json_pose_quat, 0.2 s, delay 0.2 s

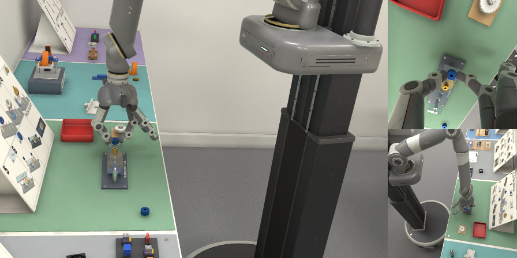R 478 -152 834, 0 0 -100, -99 -13 0, 16, tips 0 -22 176, 30 108 171, 0 17 177, -30 110 169. Camera 749 1143 1502, -33 -84 -43, -94 33 10
{"arm": {"position": [0.478, -0.152, 0.834], "rotation": [0.000, 0.751, -0.661, 0.001], "gripper": 0.016, "thumb": [0.000, -0.022, 0.176], "index": [0.030, 0.108, 0.171], "middle": [0.000, 0.017, 0.177], "ring": [-0.030, 0.110, 0.169]}}

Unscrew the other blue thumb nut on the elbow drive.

{"arm": {"position": [0.478, -0.153, 0.834], "rotation": [0.000, 0.966, -0.258, 0.002], "gripper": 0.001, "thumb": [0.000, -0.011, 0.171], "index": [0.030, 0.108, 0.169], "middle": [0.000, 0.002, 0.171], "ring": [-0.030, 0.103, 0.172]}}
